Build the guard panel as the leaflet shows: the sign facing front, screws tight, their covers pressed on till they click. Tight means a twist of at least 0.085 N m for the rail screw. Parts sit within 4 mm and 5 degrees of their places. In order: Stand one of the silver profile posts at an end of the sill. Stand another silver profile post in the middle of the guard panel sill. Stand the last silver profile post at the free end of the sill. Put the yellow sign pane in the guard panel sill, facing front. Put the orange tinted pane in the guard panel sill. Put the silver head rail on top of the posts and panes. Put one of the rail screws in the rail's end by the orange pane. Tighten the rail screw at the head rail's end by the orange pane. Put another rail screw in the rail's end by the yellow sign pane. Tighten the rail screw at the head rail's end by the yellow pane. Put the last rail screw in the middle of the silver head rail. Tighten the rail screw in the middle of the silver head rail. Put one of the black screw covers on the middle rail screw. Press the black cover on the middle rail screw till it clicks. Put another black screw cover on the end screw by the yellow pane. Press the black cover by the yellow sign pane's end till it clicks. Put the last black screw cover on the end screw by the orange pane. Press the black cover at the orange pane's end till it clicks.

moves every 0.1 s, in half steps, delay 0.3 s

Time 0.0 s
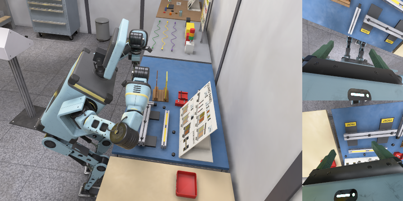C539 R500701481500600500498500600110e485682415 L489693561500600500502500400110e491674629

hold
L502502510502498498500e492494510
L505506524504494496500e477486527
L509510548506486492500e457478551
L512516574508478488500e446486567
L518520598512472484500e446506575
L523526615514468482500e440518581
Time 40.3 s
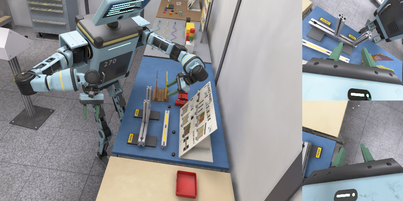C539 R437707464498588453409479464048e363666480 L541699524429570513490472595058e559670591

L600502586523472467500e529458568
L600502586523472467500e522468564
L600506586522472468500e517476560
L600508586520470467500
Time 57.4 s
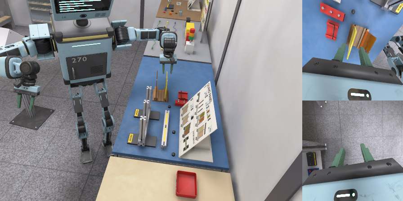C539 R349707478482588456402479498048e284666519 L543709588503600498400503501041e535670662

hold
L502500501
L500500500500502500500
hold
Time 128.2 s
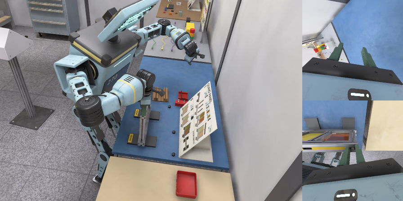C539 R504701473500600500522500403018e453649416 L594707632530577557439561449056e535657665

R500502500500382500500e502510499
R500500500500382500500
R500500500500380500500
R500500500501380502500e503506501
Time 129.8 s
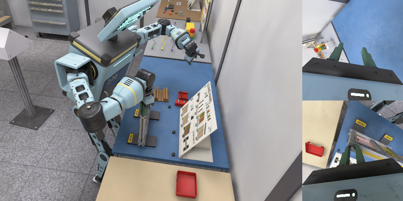C539 R504701473500600500441500581018e454657415 L594707632530577557439561449056e535657665

R500500500500502500482
R500500500500510500500
R500500500500550500500e500490500
R500500500500590500500
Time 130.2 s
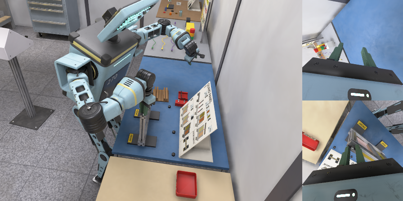C539 R504701473500600500432500574018e454658415 L594707632530577557439561449056e535657665

R500500500499608498500
R500500500499612498500e498490501
R500500500500614500500
R500500500500614500500
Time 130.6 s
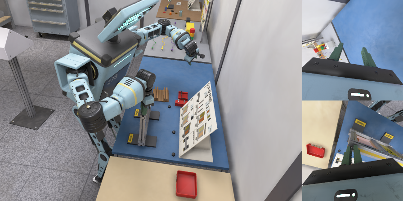C539 R504701473500600500462500592009e454656415 L594707632530577557439561449056e535657665

R500500500500612500500e497490499
R500500500499612498500
R500500500499612498500
R500500500500612500500
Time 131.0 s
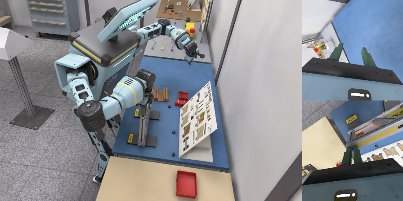C539 R504701473500600500544500590009e454655415 L594707632530577557439561449056e535657665

R500500500500614500500e498488501
R500500500500612500500
R500500500499612498500
R500500500499614498500e498488501
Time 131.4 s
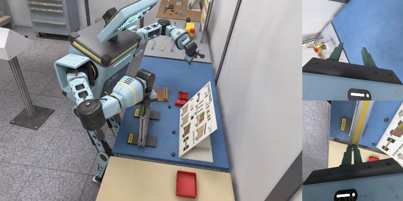C539 R504701473500600500596500527009e454653415 L594707632530577557439561449056e535657665

R500500500499614498500
R500500500500612500500
R502500499500612500500
R502500499499612498500e499486503
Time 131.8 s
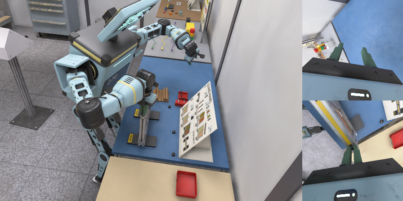C539 R504701473500600500584500446009e453651415 L594707632530577557439561449056e535657665

R500500500499612498500
R500500500499612498500
R502500499500612500500
R502500499500612500500e499486503
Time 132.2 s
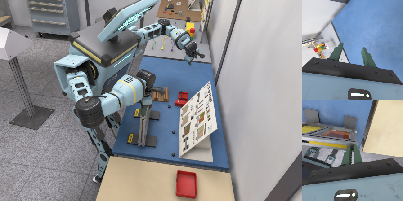C539 R504701473500600501516501401008e453649415 L594707632530577557439561449056e535657665

R500500500498612501500
R500500500497612499500
R500500500499612498500
R500500500499614498500e496486500
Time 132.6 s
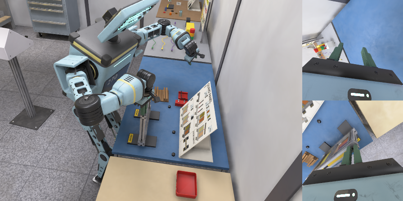C539 R504701473500600501437500422009e452647416 L594706632530577557439561449056e535657665

R502500499500612500500
R502500499500604500500
R500500500500566500500
R500500500499524498500
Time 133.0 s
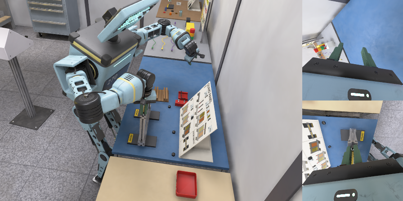C539 R504701473500600500400500496008e452645416 L594707632530577557439561449056e535657665

hold
hold
R500500500500498500515
R500500500500490500510
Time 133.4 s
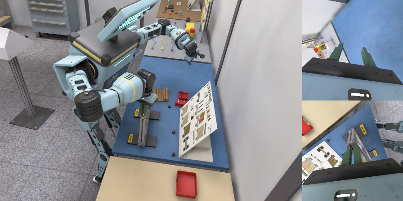C539 R504701473500600500410500544009e452643416 L594707632530577557439561449056e535657665

R502500499500452500500e499502498
R499500498500410500500
R499498498500390500500
R500498500500388500500e499506498
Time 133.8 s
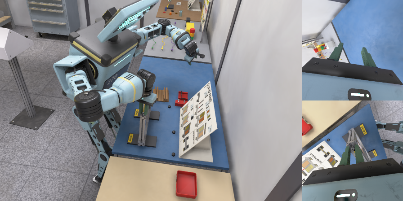C539 R504701473500600500409500542019e452644416 L594707632530577557439561449056e535657665

R500500500500388500500
R500500500501388502500
R500502500501386502500
R500500500500388500500e503506501
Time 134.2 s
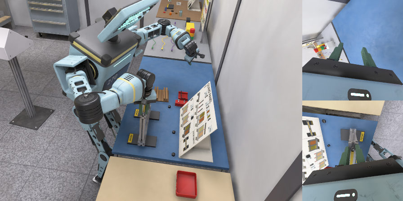C539 R504701472500600500405500469019e452645416 L594706632530577557439561449056e535657665

R500500500500388500500
R500500500500388500500
R500500500500388500500e503508501
R500500500500388500500
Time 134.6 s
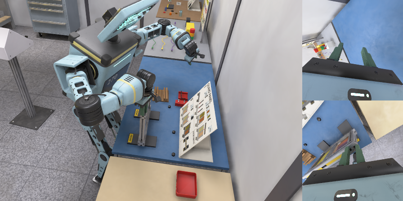C539 R504701472500600500460500408019e453648416 L594707632530577557439561449056e535657665

R500500500500388500500
R500500500501388502500e503508501
R500500500501386502500
R500500500500388500500
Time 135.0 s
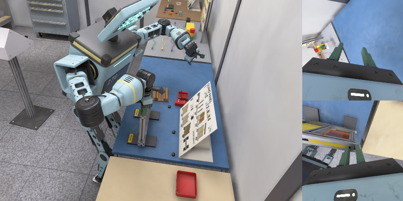C539 R504701472500600500541500409019e453650415 L594707632530577557439561449056e535657665

R500502500500388500500e502506499
R500500500500388500500
R500500500500388500500
R500500500500388500500
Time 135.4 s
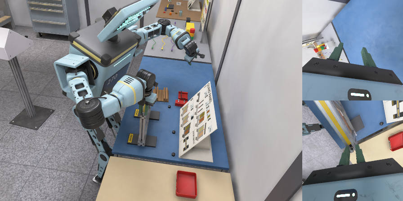C539 R504701472500600500596500471019e453652415 L594707632530577557439561449056e535657665

R500500500499388503500e503504501
R500500500498388501500
R501500502500388500500
R498502501501388502500
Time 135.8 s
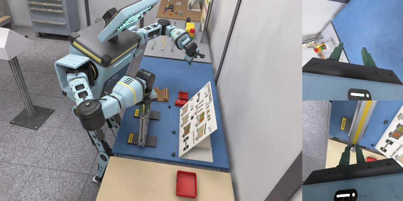C539 R504701472500600500585500552019e454654415 L594706632530577557439561449056e535657665

R500500500501388502500e503504501
R500500500500388500500
R500500500500386500500
R500498500500394500500e500504500
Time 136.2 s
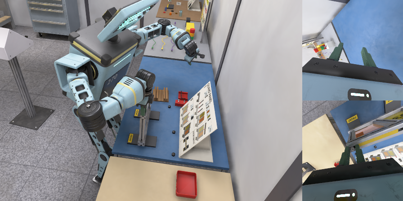C539 R504701472500600500519500598019e454656415 L594707632530577557439561449056e535657665

R500500500500434500500
R500500500500476500500
hold
hold
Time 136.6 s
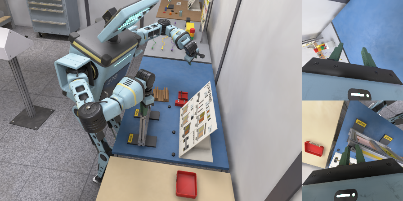C539 R504701472500600500441500580019e454657415 L594706632530577557439561449056e535657665

R500500500500502500482
R500500500500510500500
R500500500500550500500
R500500500500590500500
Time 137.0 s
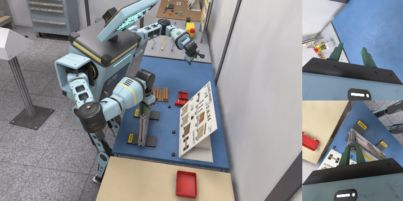C539 R504701472500600500432500574019e454657415 L594707632530577557439561449056e535657665

R500500500500608500500e501490502
R500500500500612500500
R500500500500614500500
R502500499499612498500e497490499
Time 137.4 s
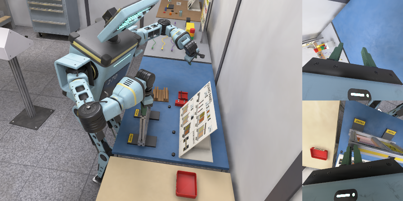C539 R504701472500600500472500596009e454657415 L594707632530577557439561449056e535657665

R502500499499612498500
R500500500500612500500
R500500500500612500500
R500500500499612498500e498488501
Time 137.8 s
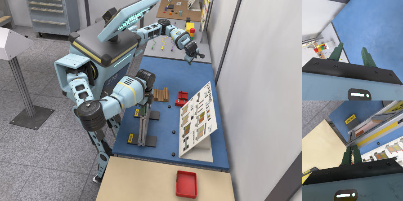C539 R504701472500600500553500585009e454655415 L594706632530577557439561449056e535657665

R500500500499614498500
R500500500501614497500
R500500500502612499500e496490500
R500500500500612500500
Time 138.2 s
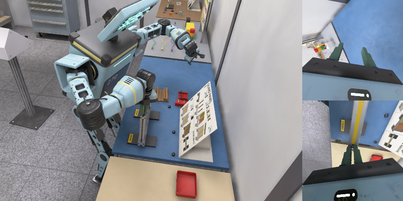C539 R504701472500600500598500517009e454653415 L594706632530577557439561449056e535657665

R502500499499612498500
R500500500499612498500
R500500500500612500500e497488499
R500500500500612500500
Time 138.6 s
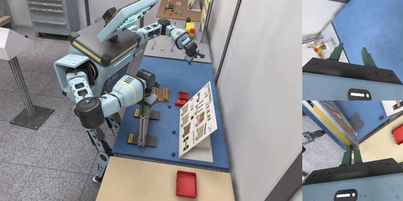C539 R504701473500600500578500438009e453651415 L594707632530577557439561449056e535657665

R502500499499612498500
R500500500499612498500
R500500500500614500500e496484500
R500500500500614500500
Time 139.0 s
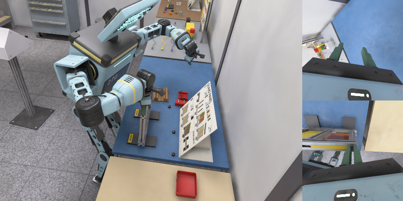C539 R504701473500600500506500400009e453649415 L594707632530577557439561449056e535657665

R502500499500612500500
R502500499499612498500
R500500500499614498500
R500500500499614498500e496484500
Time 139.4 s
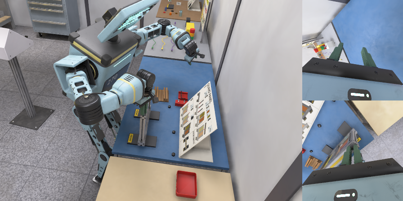C539 R504701473500600500429500429009e452647416 L594707632530577557439561449056e535657665

R500500500502612499500
R500500500502604499500
R501500497500566500500
hold
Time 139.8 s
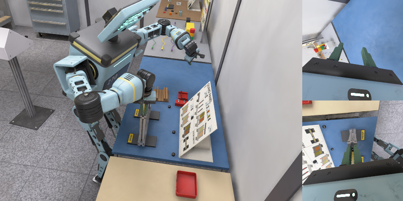C539 R504701473500600500400500506009e452645416 L594707632530577557439561449056e535657665

hold
R500500500
R500500500499500498515
R500500500499500498509
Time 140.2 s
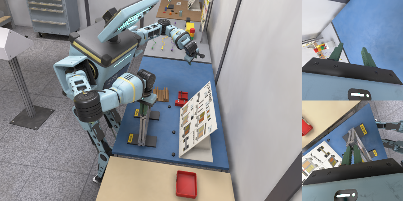C539 R504701472500600500410500544009e452644416 L594707632530577557439561449056e535657665

R500500500500490500500
R500500500500452500500
R500500500500410500500e500502500
R498502501498390501500
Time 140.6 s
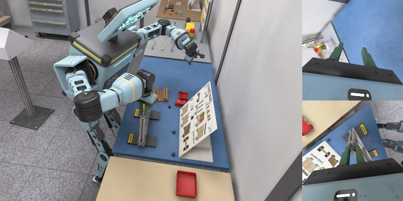C539 R504701472500600500410500543018e452644416 L594707632530577557439561449056e535657665

R498500501498388501500
R501500502500388500500
R501500502500388500500
R500502500501388502500e502510499
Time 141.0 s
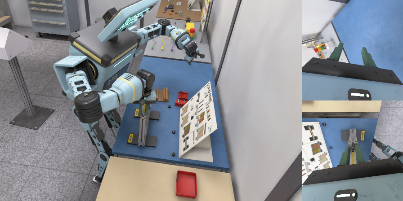C539 R504701473500600500402500479018e452644416 L594707632530577557439561449056e535657665

R500500500501388502500
R500500500500388500500e499506498
R498500501500388500500
R500500500500386500500
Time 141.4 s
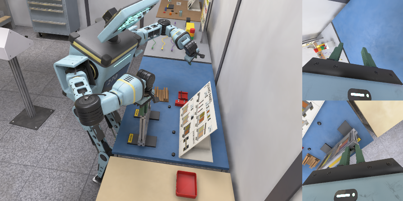C539 R504701473500600501450500413018e452648416 L594707632530577557439561449056e535657665

R500500500500386500500e503508501
R500500500500388500500
R500500500501388502500
R500502500501388502500e503508501
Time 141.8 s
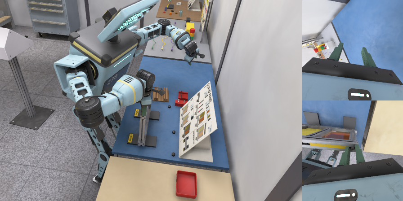C539 R504701473500600501532500405018e453650415 L594707632530577557439561449056e535657665

R500500500500388500500
R500500500500388500500
R498502501500388500500
R500500500500388500500e503504501
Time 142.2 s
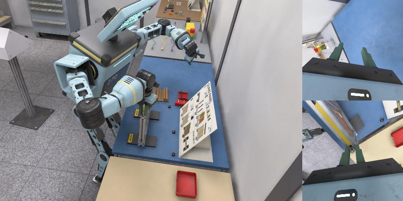C539 R504701473500600501592501461018e453652415 L594706632530577557439561449056e535657665

R500500500498388501500
R500500500499388503500
R500500500501388502500e503508501
R502500499500388500500
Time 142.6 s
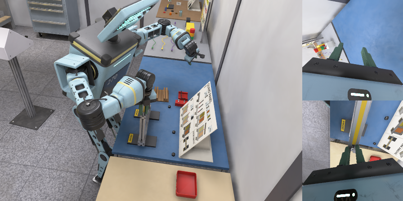C539 R504701473500600500591500542018e454653415 L594707632530577557439561449056e535657665

R500500500500386500500
R500500500501388502500e500504500
R500500500501388502500
R500500500500388500500
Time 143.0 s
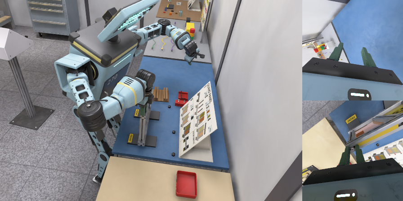C539 R504701473500600499529501596018e454655415 L594707632530577557439561449056e535657665

R500500500500394500500
R500500500500434500500e500500500
hold
hold
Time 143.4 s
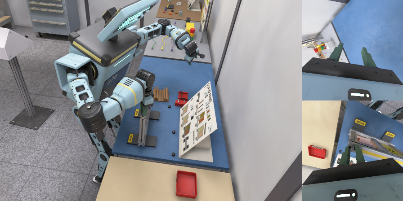C539 R504701473500600500448500585018e454657415 L594707632530577557439561449056e535657665

R500500500500500500500
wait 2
R500500500500502500482
R500500500500512500500
R500500500500552500500
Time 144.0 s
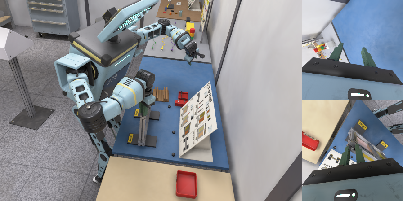C539 R504701473500600500432501574018e454657415 L594707632530577557439561449056e535657665

R500500500500594500500
R500500500500614500500e500492500
R500500500499618498500
R500500500499620498500
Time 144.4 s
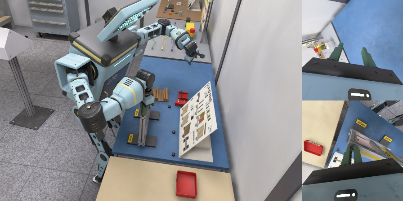C539 R504701473500600500454501589009e454657415 L594707632530577557439561449056e535657665

R500500500501618497500e496488500
R500500500501618497500
R500500500501620497500
R500500500502620499500
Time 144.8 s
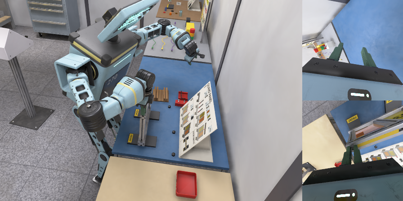C539 R504701473500600499540501592009e454656415 L594707632530577557439561449056e535657665

R500500500502618499500e498488501
R500498500500618500500
R500498500499618498500
R500498500499620498500
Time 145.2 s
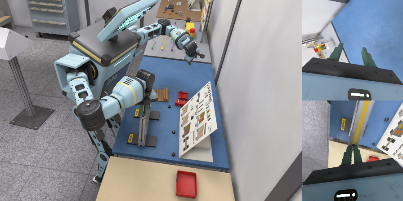C539 R504701473500600500596500526009e454654415 L594707632530577557439561449056e535657665

R500498500501620497500e496486500
R500498500501618497500
R500498500499614498500
R500498500500586500500
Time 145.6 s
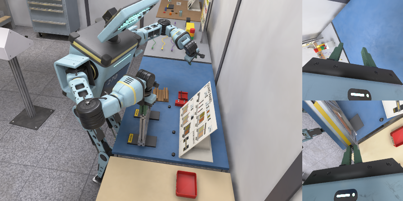C539 R504702473500600500581500442009e453652415 L594707632530577557439561449056e535657665

R503498501500556500500
R502498499500542500500
R500498500499538498500e498490501
R500498500499538498500
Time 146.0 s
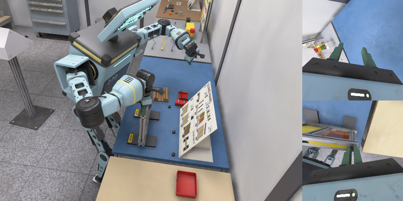C539 R504702473500600500522500402009e453650415 L594707632530577557439561449056e535657665

R500498500500542500500
R500498500500568500500
R500498500499596498500
R500498500499584498500e498488501
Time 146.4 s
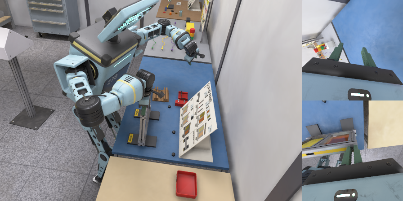C539 R504702473500600500492500400009e453649416 L594707632530577557439561449056e535657665

R500498500500558500500
R500498500500544500500
R500498500500540500500
R500498500500538500500
